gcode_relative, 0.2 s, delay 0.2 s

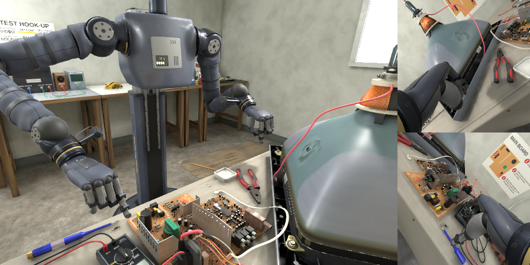R 499 -338 767, 26 7 -96, 82 50 26, 66, tips 15 -9 124, 15 100 125, 6 44 75, -10 40 66, -22 39 60. L 435 225 802, 32 1 -95, -95 5 -32, 0, tips 21 -44 80, 18 -47 124, 6 -44 75, -10 -40 66, -22 -39 60. Base. Camera 955 -409 1108, -78 53 -34, 55 83 2

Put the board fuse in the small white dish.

T1 G91 G1 X-1.0 Y-0.5 Z-1.2 A-0.2 B0.5 C-0.5 S57.0
T1 M100 (thumb) 0.0 11.0 1.0
T1 M100 (index) 0.0 -12.7 1.0
T2 G91 G1 X0.0 Y0.0 Z0.0 A0.0 B0.0 C0.0 S0.2
